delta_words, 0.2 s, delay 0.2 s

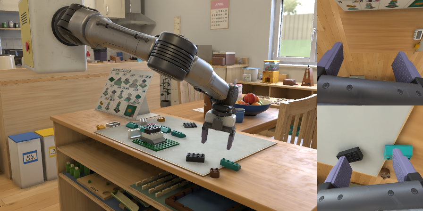R 201 334 1005, -10 99 7, 91 12 -41, 78. L -346 80 1808, 0 100 0, 50 0 -87, 94. Base. Camera 413, 0 20 98, 100 1 0

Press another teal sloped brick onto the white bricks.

R right 46 down 23 near 43 tipaway 1 cw 13 tipleft 1 L right 0 B500500500
